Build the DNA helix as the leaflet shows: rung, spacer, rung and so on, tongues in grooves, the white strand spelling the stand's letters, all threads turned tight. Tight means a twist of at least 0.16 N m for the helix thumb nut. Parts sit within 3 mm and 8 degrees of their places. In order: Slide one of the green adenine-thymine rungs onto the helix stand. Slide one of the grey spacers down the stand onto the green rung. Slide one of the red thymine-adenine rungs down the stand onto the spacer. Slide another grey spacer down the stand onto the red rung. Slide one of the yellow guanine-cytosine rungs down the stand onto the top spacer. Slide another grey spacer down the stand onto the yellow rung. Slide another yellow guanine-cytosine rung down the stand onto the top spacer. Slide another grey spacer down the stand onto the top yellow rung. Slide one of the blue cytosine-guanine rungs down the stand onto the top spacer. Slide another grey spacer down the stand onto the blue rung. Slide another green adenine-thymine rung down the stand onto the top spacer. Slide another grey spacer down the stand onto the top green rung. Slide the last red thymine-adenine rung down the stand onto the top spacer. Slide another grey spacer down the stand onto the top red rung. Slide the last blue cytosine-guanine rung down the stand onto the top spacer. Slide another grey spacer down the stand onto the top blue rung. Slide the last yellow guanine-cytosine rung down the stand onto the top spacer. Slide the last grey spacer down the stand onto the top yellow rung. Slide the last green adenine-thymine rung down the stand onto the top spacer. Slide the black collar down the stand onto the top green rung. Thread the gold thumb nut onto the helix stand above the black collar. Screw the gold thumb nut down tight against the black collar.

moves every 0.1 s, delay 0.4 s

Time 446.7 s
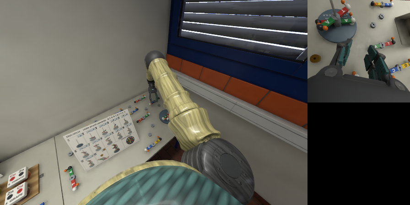C543 R499681449515576437403500477047e499559393 E458543

R491514497
R497509497
R499504498500500500500
hold
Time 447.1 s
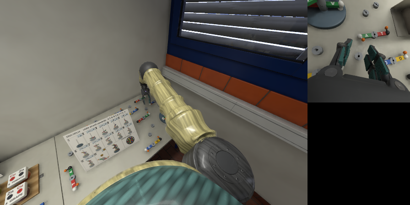C543 R480690451517577438404500473047e490575392 E458543

hold
hold
R501507495
R502515492
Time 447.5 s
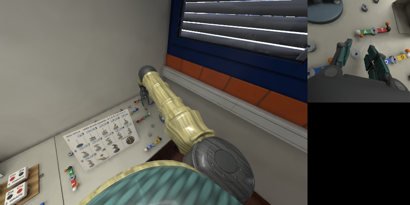C543 R479694450517576438404500473047e490577392 E458543

R501518492
R500516495
R500513498
R500510499
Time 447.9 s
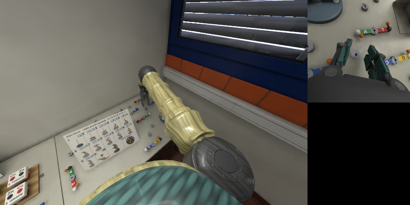C543 R479696449517577438404500474047e490577392 E458543

R500506499
R500504499
hold
hold
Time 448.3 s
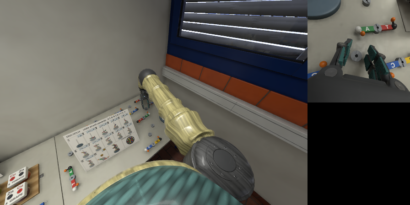C543 R479703447517576438404500473047e490583391 E458543

hold
R500499500500500500460
R500499500500500500460
R500500499500500500460
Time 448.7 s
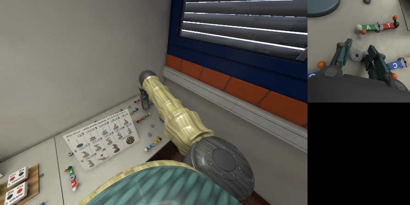C543 R480704447517577438404500473047e490584391 E458543

R500499499500500500467
hold
hold
hold
hold
